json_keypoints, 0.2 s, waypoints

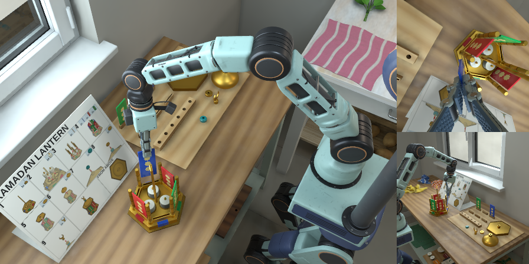R 547 229 182, -9 16 -98, -74 65 18, 3. Base. Camera 70 757 1242, 29 -51 -81, -87 -50 1
{"arm": {"points": [557.5, 209.3, 300.1, 555.3, 221.6, 180.2, 538.5, 236.3, 184.2]}, "base": [0.0, 0.0, 0.000]}

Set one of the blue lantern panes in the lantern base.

{"arm": {"points": [555.9, 211.0, 297.1, 552.7, 224.2, 177.4, 537.8, 237.3, 181.0]}, "base": [-0.1, 0.1, 0.000]}
